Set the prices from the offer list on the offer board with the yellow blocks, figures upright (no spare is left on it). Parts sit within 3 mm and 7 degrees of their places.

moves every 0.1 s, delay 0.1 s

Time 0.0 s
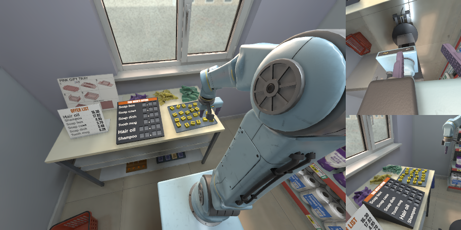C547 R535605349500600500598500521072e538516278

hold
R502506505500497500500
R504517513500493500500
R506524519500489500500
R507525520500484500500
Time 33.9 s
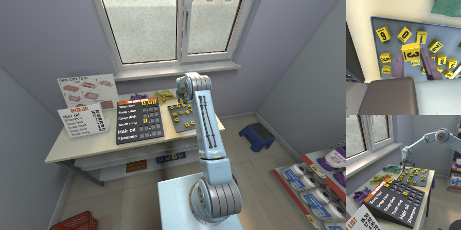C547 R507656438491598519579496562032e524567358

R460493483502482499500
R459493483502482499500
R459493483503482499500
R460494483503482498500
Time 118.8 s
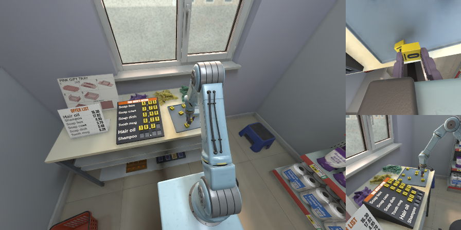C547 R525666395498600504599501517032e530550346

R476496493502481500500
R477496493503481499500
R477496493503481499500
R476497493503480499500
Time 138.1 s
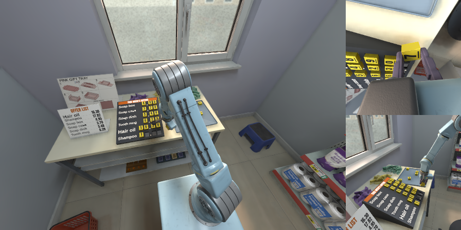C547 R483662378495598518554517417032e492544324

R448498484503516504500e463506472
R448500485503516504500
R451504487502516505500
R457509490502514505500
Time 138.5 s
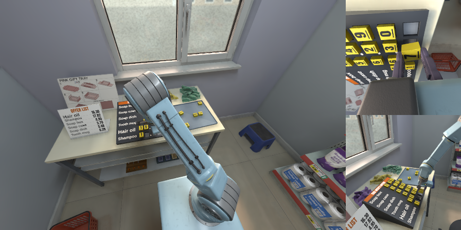C547 R463662372495597522534522409032e479547315

R474513496502509503500
R491514501
R500509504500500500500
hold
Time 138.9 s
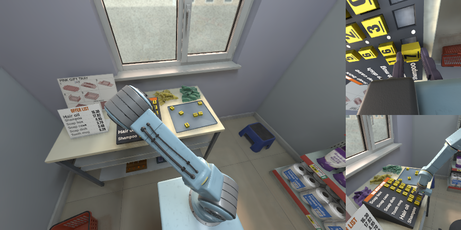C547 R451668370494597525519526405032e470554311

hold
hold
R500505501
R500511502500500499500
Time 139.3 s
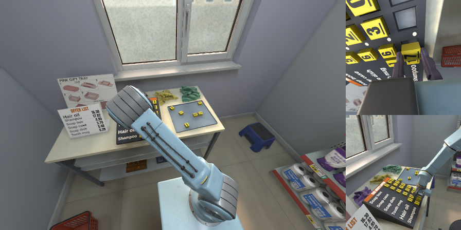C547 R451669371494597525520525405032e469554311

R500512503
R499509503500500500510
R500505502500500500506
hold
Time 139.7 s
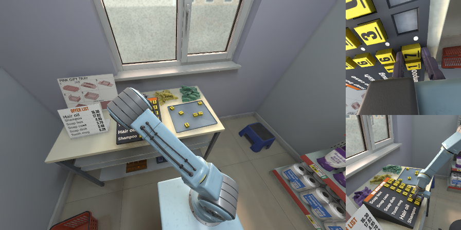C547 R451673371495597524520525405042e468557313

R500500500
hold
hold
hold
R501488498
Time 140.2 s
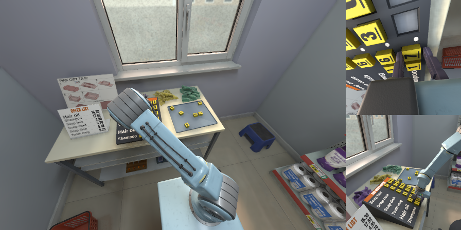C547 R451673372495597525520525405038e468557313

R504478497500500500503
R520478502498498499500
R538486509496497498500
R548493515495496498500
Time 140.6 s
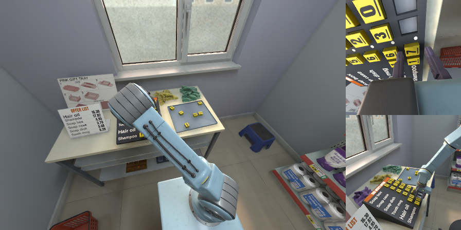C547 R457665372495597523522523405041e472552312

R549497516495496499500
R549500518495496499500
R551501518495496498500
R550501517495496498500
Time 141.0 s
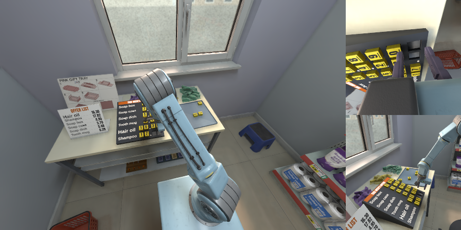C547 R480664380496599515529515405041e489547326

R549501518495496498500
R549501518495496499500
R550502518495496499500
R549502517495496499500
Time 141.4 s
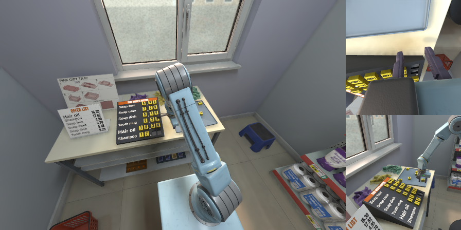C547 R502664388497600507535508407041e503548336

R548504517495495498500
R546509517496496498500
R540513514496496499500
R525515508
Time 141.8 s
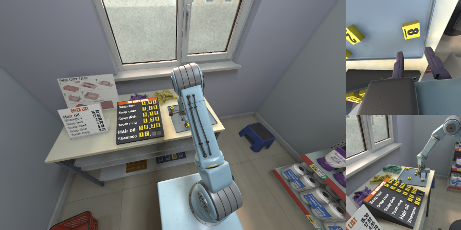C547 R521668395499600500541501409041e514553345

R509514503
R500509500
R499503500
hold
